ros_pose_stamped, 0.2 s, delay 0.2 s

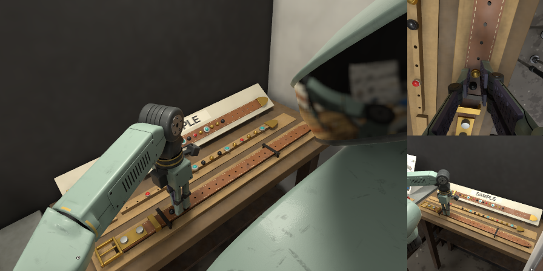R 562 23 32, 0 0 -100, -99 -17 0, 16. Base. Camera 139 205 576, 67 -44 -60, -60 -80 -8
pose: {position: {x: 0.5617, y: 0.0229, z: 0.0321}, orientation: {x: -0.765, y: 0.644, z: -0.001, w: 0.002}}
gripper: {position: 0.0159}
base: {forward: 0.0000, left: 0.0000, turn_left: 0.000}

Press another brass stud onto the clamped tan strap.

pose: {position: {x: 0.5623, y: 0.0224, z: 0.0396}, orientation: {x: -0.765, y: 0.644, z: -0.001, w: 0.001}}
gripper: {position: 0.0266}
